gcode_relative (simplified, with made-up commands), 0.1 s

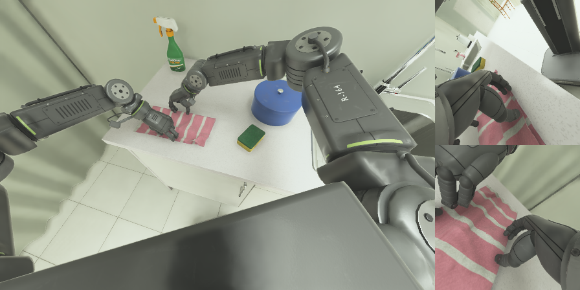R 587 13 934, 1 1 -100, 53 85 1, 40, tips 13 13 104, 20 66 105, 5 65 105, -8 34 55, -18 33 50. L 480 82 928, 13 -8 -99, 60 80 1, 40, tips 13 -13 104, 20 -66 105, 5 -65 105, -8 -34 56, -17 -33 50. Camera 121 -17 1390, 50 -14 -86, -26 -97 0

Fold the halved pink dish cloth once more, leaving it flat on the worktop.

T1 G91 G1 X0.0 Y0.0 Z-1.5 A0.0 B0.0 C0.0 S40.1
T2 G91 G1 X0.7 Y-1.3 Z0.0 A-0.5 B0.2 C2.0 S40.3
